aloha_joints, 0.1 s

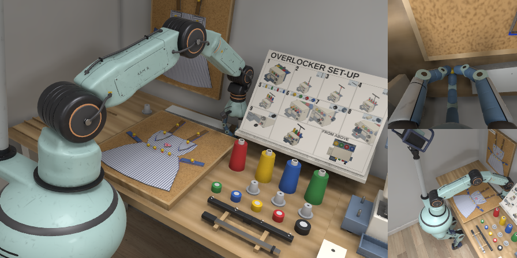R joints 14 56 61 -1 53 -64, 612 -173 -7, 1 -6 -100, 63 78 -4, 6, tips 0 -11 146, 10 6 146, -9 5 147. Torso joints 262. Base. Camera -525 -574 668, 78 40 -49, 50 -86 9
[0.242, 0.974, 1.068, -0.025, 0.929, -1.116, 0.04, 0.000, -0.011, 0.146, 0.010, 0.006, 0.146, -0.009, 0.005, 0.147, 0.262, 0.000, 0.000, 0.000]

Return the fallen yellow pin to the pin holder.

[0.243, 0.970, 1.070, -0.024, 0.931, -1.117, 0.00, 0.000, -0.008, 0.145, 0.006, 0.003, 0.144, -0.004, 0.003, 0.144, 0.262, 0.000, 0.000, 0.000]
